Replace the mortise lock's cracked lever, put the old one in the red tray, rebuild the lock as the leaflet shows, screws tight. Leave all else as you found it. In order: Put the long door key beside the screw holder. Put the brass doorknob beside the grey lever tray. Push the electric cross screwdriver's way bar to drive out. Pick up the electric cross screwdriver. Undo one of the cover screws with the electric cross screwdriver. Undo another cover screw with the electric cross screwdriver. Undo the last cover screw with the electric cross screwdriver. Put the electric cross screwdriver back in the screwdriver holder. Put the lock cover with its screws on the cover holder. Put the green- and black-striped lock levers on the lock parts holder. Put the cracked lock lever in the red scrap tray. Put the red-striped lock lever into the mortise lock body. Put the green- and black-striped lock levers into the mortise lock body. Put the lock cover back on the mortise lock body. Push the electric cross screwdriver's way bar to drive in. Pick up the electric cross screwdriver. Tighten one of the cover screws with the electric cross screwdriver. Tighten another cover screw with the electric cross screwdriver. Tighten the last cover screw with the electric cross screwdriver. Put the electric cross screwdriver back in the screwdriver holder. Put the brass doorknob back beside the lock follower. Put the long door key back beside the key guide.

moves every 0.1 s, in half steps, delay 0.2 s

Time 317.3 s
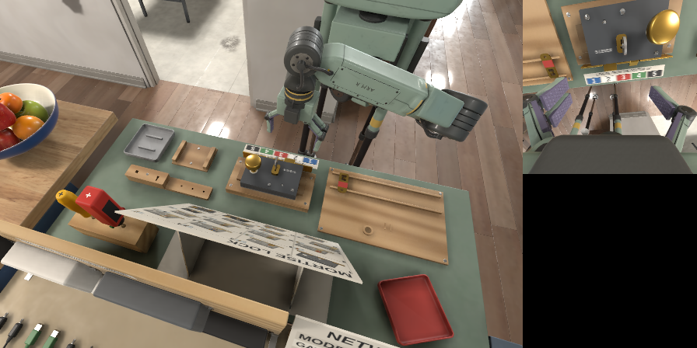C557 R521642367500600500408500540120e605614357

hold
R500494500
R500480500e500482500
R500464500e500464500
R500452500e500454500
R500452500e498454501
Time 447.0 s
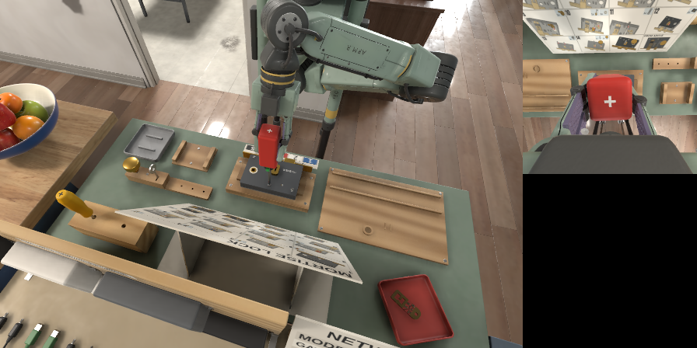C557 R505623344491595471405500530042e592603374

R502484504501506497500
R506468503
R514456501497506499500e505484513
R538452495e519476540
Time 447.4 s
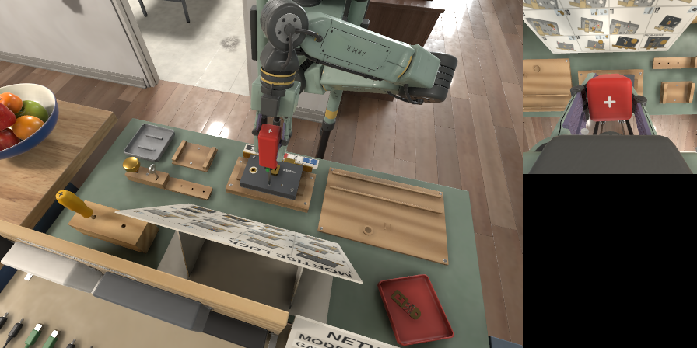C557 R505623344491596472405500530042e591603374

R560450488e530480554
R499494507497500499500e494500494
hold
hold
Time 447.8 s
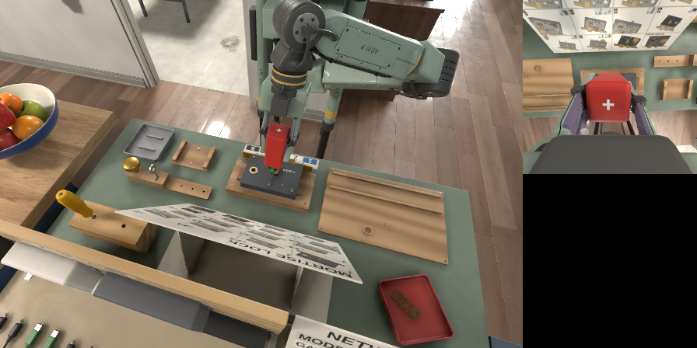C557 R512619342489596473405498532041e596602381

hold
hold
R501494497
R497486499
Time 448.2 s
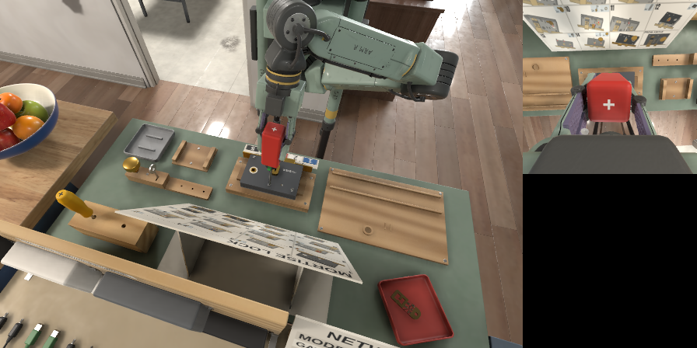C557 R507622344489596474405498531041e593603377

R498480501499498498500
R496478502501496497500
R493482499500496496500
R493486499500496496500
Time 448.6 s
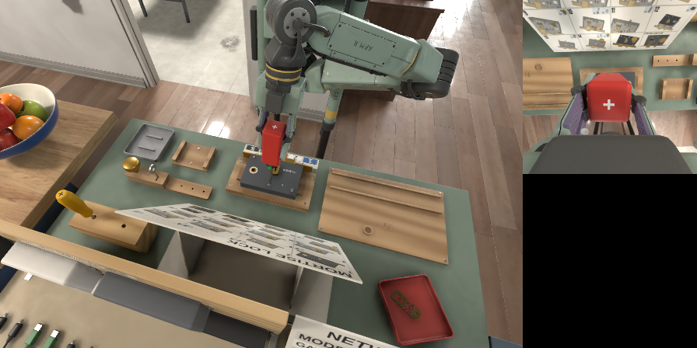C557 R507620344491596474405499531041e592601377

R496490500
R498494501
hold
hold
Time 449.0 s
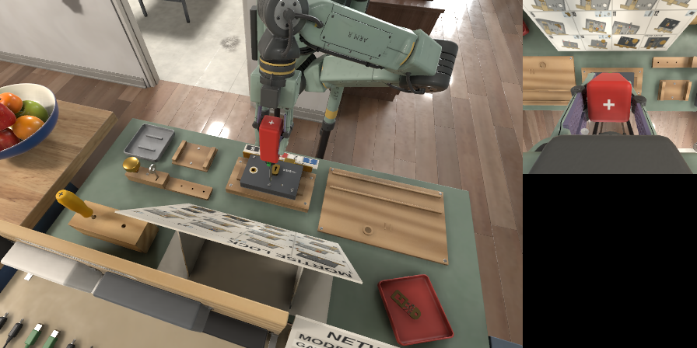C557 R506617344494596474404502528041e589597376

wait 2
R511496499
R524496494
R543496488500498500500
R558496484e532508537
